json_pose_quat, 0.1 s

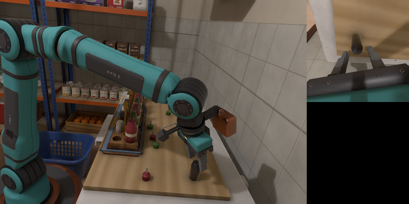R 756 -178 88, 30 14 -94, -43 91 0, 50. Camera 603 -657 472, 0 92 -39, 99 4 9
{"arm": {"position": [0.756, -0.178, 0.088], "rotation": [0.163, -0.215, 0.962, 0.036], "gripper": 0.050}}

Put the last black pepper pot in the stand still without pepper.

{"arm": {"position": [0.756, -0.178, 0.071], "rotation": [0.163, -0.214, 0.962, 0.035]}}
